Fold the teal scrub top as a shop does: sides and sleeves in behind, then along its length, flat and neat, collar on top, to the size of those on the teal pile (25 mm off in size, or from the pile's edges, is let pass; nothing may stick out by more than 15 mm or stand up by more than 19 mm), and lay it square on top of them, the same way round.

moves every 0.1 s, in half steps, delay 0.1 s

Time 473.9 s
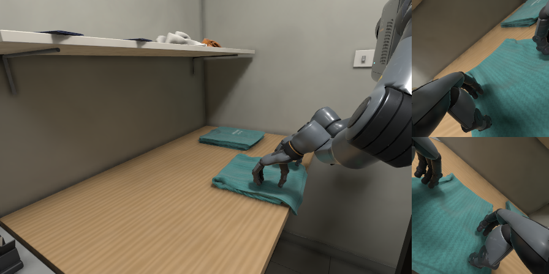C518 R580601465495600504414493550050t517513623i527579625m506580624r484580621e690544474 L551601425494600504586507450050t517486624i527420625m506420625r484420621e563526326

R524500488504502507500 L530500482504502507500
R531500484504502507500 L536502478504502507500
R534500481504502509500e533482493 L541504475504502509500
R538502480504502509500 L543502474504500509500
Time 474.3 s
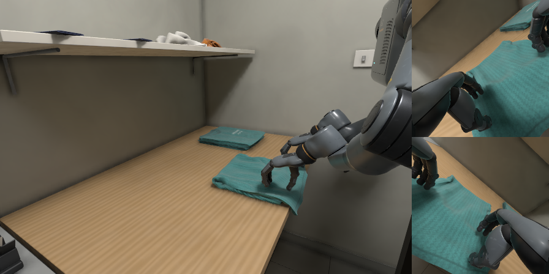C518 R586601462489599507415487551050t517513623i527579625m506580624r484580621e696541472 L558601421488599508585514449051t517487624i527420625m506420625r484420621e567526322

R540502479504502509500 L545502474504502507500
R542502479506502509500 L543502474504502507500
R538502480506502509500 L541504475506502507500e516498483
R534504481504502507500 L537506476504502507500e513498488
